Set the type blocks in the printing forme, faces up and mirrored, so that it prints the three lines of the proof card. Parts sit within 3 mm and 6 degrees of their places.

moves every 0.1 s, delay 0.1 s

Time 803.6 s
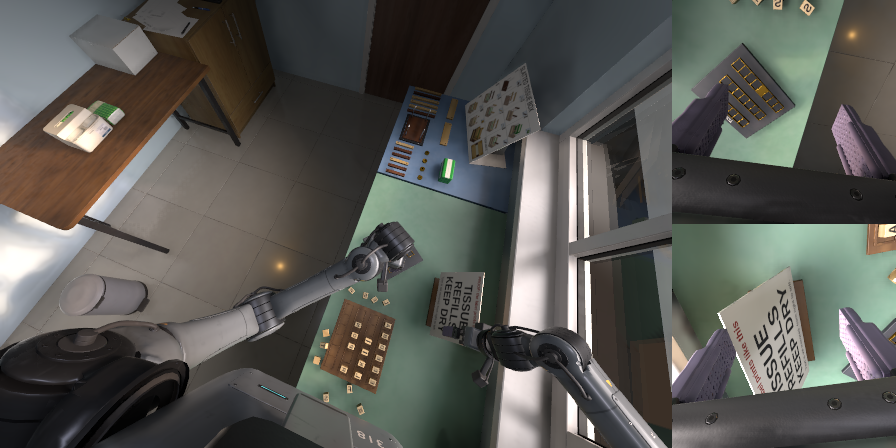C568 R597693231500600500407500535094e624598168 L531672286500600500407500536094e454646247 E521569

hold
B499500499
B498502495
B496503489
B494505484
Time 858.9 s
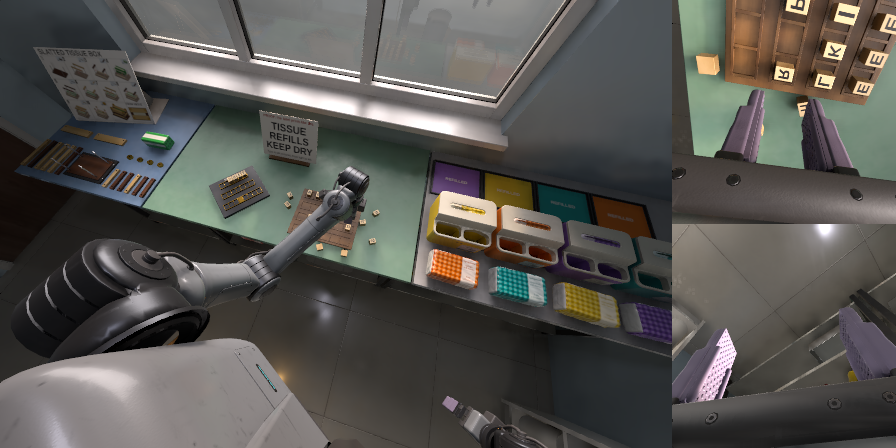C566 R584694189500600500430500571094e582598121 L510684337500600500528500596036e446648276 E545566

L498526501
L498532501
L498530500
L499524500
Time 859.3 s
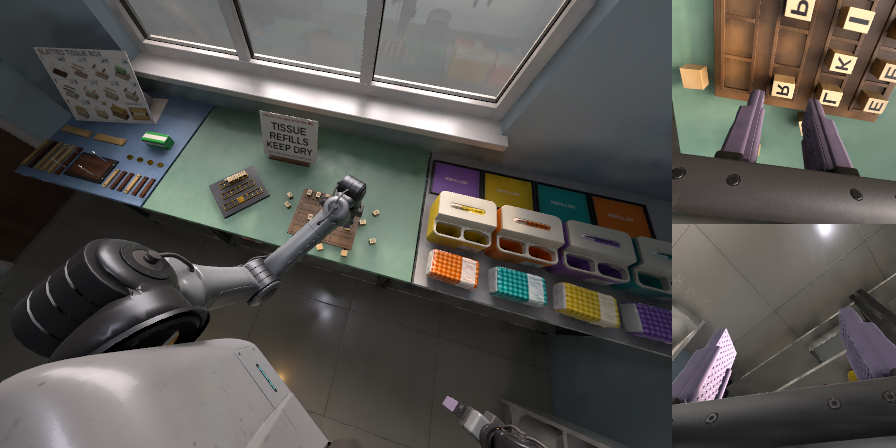C566 R584694189500600500430500571094e582598121 L509697337500600500528500596036e446649273 E545566

L500516500
L500510500
hold
hold
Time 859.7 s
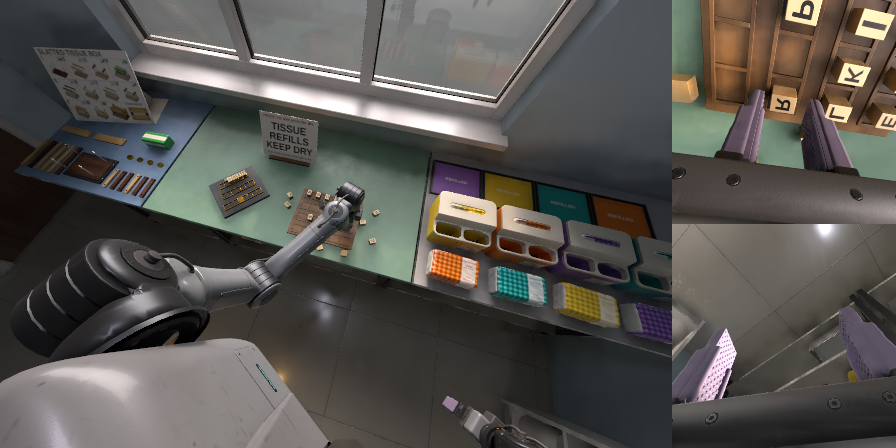C566 R584694189500600500430500571094e582598121 L509702337500600500528500596036e447649272 E545566

hold
L500509500
L499516500
L499515500
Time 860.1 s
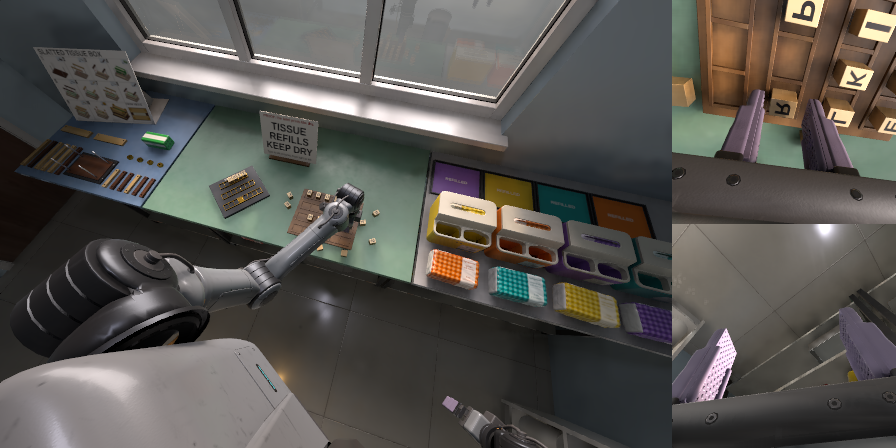C566 R584694189500600500430500571094e582598121 L509706337500600500528500596036e447649272 E545566

L500510501
L501505501
hold
hold
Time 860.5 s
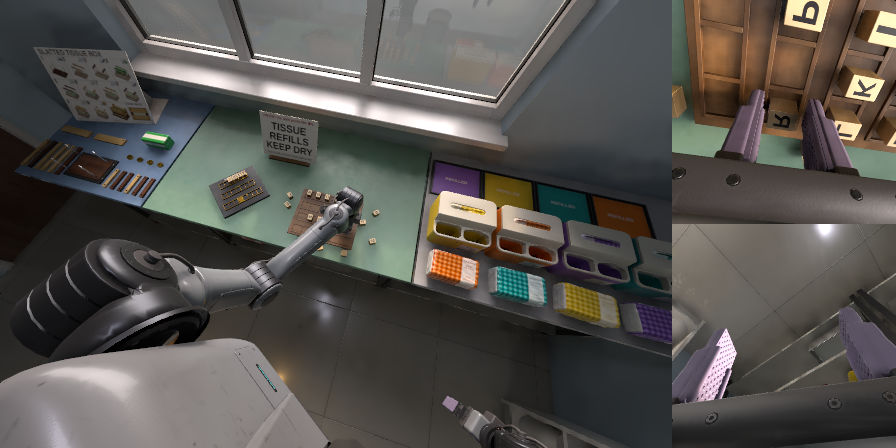C566 R584694189500600500430500571094e582598121 L509708337500600500528500596036e448649272 E545566

L500500500500500499464
hold
hold
hold
hold
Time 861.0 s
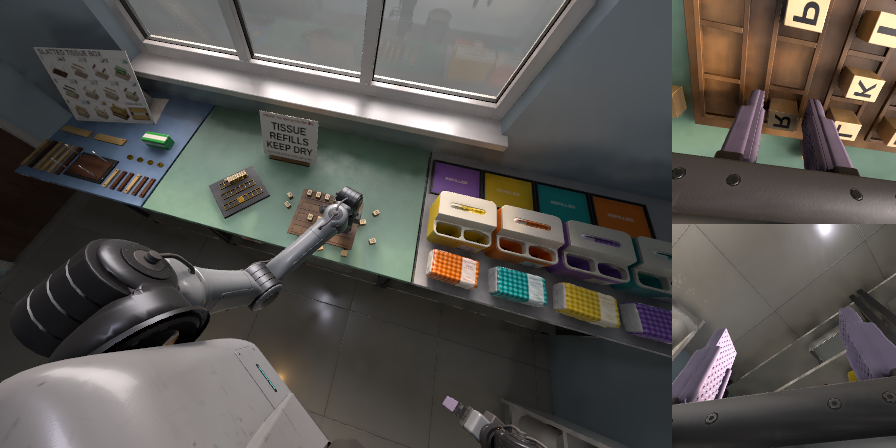C566 R584694189500600500430500571094e582598121 L509708338501600500528500596032e448649271 E545566

hold
hold
hold
L500488500
L498477500
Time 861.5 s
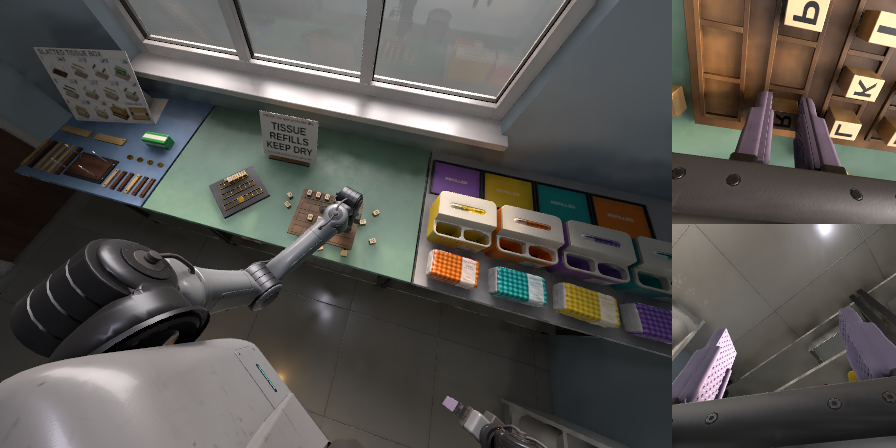C566 R584694189500600500430500571094e582598121 L509708337501600500528500596023e447649271 E545566

L490477505500498501500
L480483510500495501500
L467490517500493500500
L457497521499491500500
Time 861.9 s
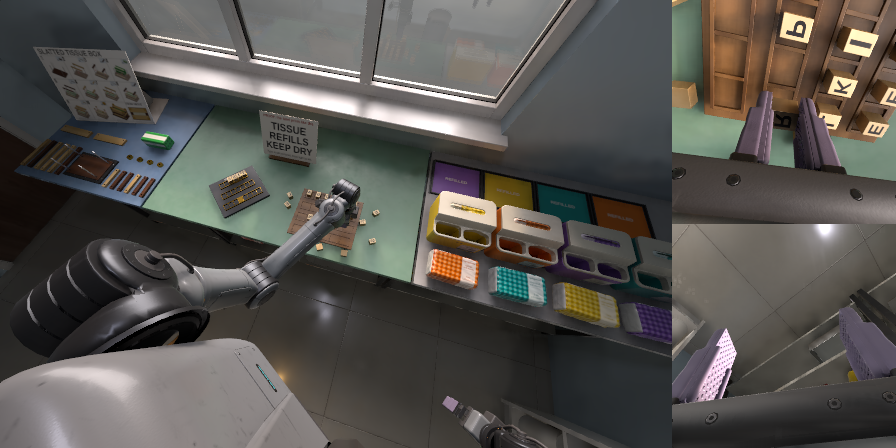C566 R584694189500600500430500571094e582598121 L501698342500600500522499598023e443650272 E545566

L450500525499488500500
L447500528500487500500
L445500528501488501500
L445500528501488501500
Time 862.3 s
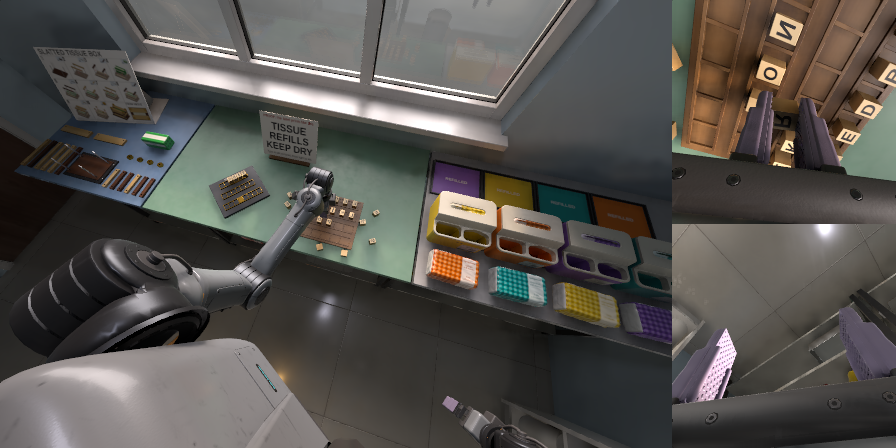C566 R584694189500600500430500571094e582598121 L481698352501600500505500600023e439650272 E545566

L445500528500487500500
L446500528500487500500
L446500528500487501500
L445500528500488501500
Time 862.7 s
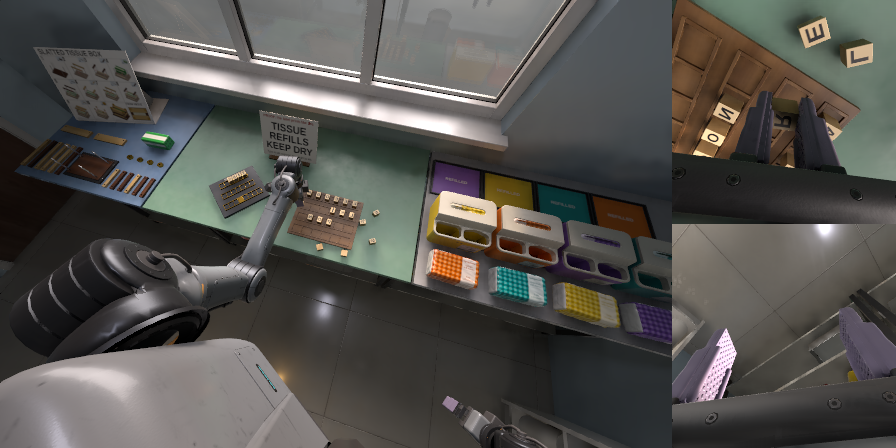C566 R584694189500600500430500571094e582598121 L456699365501600500486500599023e436649278 E545566

L445500528501488501500
L445500528501487500500
L445499528500487500500
L446499528500488501500
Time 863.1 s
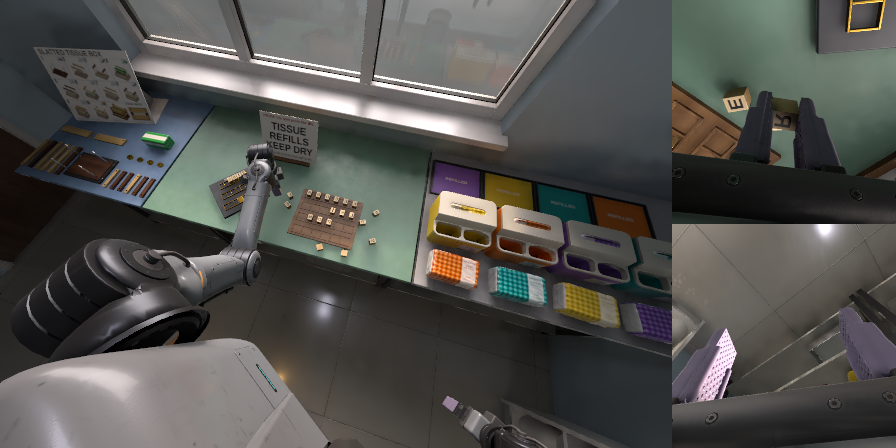C566 R584694189500600500430500571094e582598121 L432699377501600500467500594023e432645289 E545566

L449499526500488501500
L454500523501489500500
L463501519501492500500
L473502514500494501500
